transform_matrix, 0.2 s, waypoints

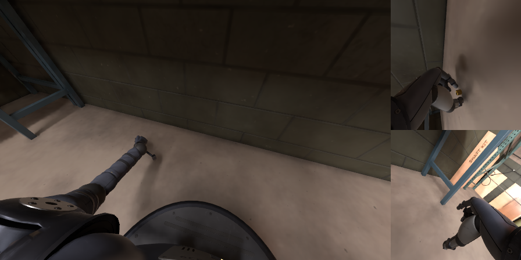R 69 -768 256, 17 -29 -94, 47 -81 34, 62, tips 15 -6 124, 15 99 125, 6 44 74, -10 40 66, -22 40 59. L 545 559 13, -2 70 -71, -100 -3 0, 14, tips 15 -26 124, 15 -68 126, 6 -43 74, -10 -40 66, -21 -39 60. Base. Camera 127 22 757, 66 19 -72, 27 -96 0
right matrix: 0.865 0.473 0.167 0.069 0.501 -0.814 -0.294 -0.768 -0.003 0.338 -0.941 0.256; gripper: 0.062; thumb: 0.015 -0.006 0.124; index: 0.015 0.099 0.125; middle: 0.006 0.044 0.074; ring: -0.010 0.040 0.066; little: -0.022 0.040 0.059
left matrix: 0.018 -1.000 -0.024 0.545 -0.709 -0.029 0.704 0.559 -0.705 0.004 -0.710 0.013; gripper: 0.014; thumb: 0.015 -0.026 0.124; index: 0.015 -0.068 0.126; middle: 0.006 -0.043 0.074; ring: -0.010 -0.040 0.066; little: -0.021 -0.039 0.060
base: 0.000 0.000 0.000

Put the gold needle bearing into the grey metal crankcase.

right matrix: 0.863 0.476 0.166 0.069 0.505 -0.811 -0.296 -0.768 -0.006 0.339 -0.941 0.256; thumb: 0.014 -0.005 0.124
left matrix: 0.018 -1.000 -0.023 0.545 -0.709 -0.029 0.705 0.559 -0.705 0.004 -0.709 0.013; gripper: 0.006; thumb: 0.015 -0.031 0.124; index: 0.016 -0.060 0.125; little: -0.021 -0.039 0.059
base: 0.000 0.000 -0.001
